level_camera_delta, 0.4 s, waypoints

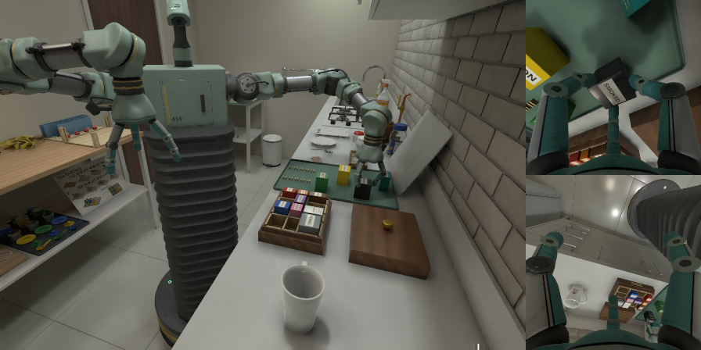R -290 250 603, 0 100 0, 49 0 87, 142, tips 0 -82 146, 71 41 146, -71 41 146. L 389 462 897, 0 100 0, 94 0 -35, 54, tips 0 33 146, 31 -17 147, -31 -18 147. Base. Camera 533, 1 44 90, 100 -1 0

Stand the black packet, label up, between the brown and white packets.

R499500500500501500499t500500500i500500500m500500500 L500480500500500501484t500491497i486507495m514507495 B500500500
